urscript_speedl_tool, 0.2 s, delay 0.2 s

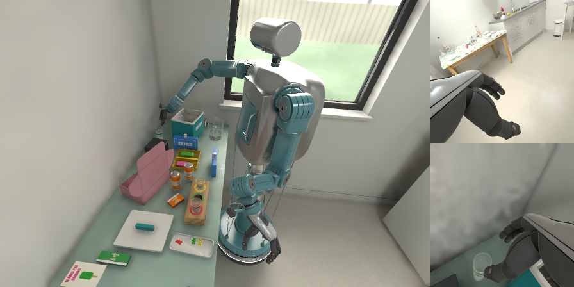R -340 666 1210, -38 91 -14, -34 0 94, 64, tips 15 7 124, 21 86 126, 4 87 125. L 163 648 325, -17 93 -32, -91 -3 42, 64, tips 15 -7 124, 21 -87 125, 4 -86 125. Base. Camera 837, 2 57 82, 100 -4 0

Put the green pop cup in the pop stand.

speedl(in_tool([0.000, -0.004, 0.001, 0.02, 0.02, 0.00]), a=5) # right
rq_move(84) # right
set_thumb([0.000, 0.000, 0.000]) # right
set_index([0.000, 0.000, 0.000]) # right
set_middle([0.000, 0.000, 0.000]) # right
speedl(in_tool([0.000, 0.000, 0.000, 0.00, 0.00, 0.00]), a=5) # left
rq_move(83) # left
set_thumb([0.000, 0.000, 0.000]) # left
set_index([0.000, 0.000, 0.000]) # left
set_middle([0.000, 0.000, 0.000]) # left
set_base([0.000, 0.000, 0.00])
